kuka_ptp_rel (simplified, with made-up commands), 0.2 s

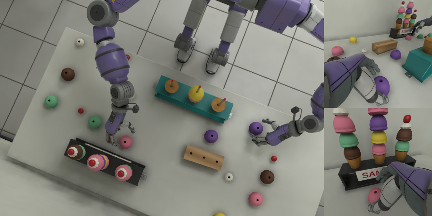R joints 91 42 -76 84 32 -45 101, 683 -158 818, 29 49 -82, 87 -50 0, 66, tips 15 6 124, 23 87 125, 7 88 125, -10 40 66. L joints 46 79 -43 88 137 -41 -35, 442 348 778, -15 -56 -82, -96 26 0, 66, tips 15 -6 124, 24 -87 125, 6 -88 125, -10 -40 66. Torso joints 373. Base. Camera 695 16 2256, -12 -5 -99, -37 93 0

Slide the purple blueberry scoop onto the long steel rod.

R: GRIP(66.2)
L: PTP_REL {A1 -0.57, A2 -1.72, A3 -0.27, A4 -1.17, A5 -0.45, A6 0.57, A7 -1.09}
